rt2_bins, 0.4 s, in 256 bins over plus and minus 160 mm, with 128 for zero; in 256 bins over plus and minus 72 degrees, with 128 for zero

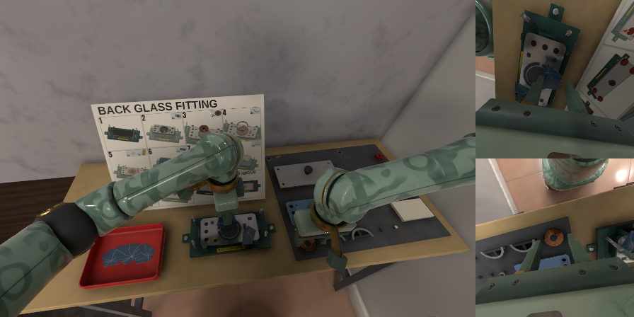R 311 -206 43, 0 0 -100, 1 100 0, 50. L 403 -9 53, -8 -1 -100, 99 7 -8, 42. Base. Head -7 49. Camera 154 -10 546, 66 -8 -75, -12 -99 0

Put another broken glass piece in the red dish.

0 128 128 128 128 128 128 139 120 131 131 128 126 128 146 128 128 128 128 128
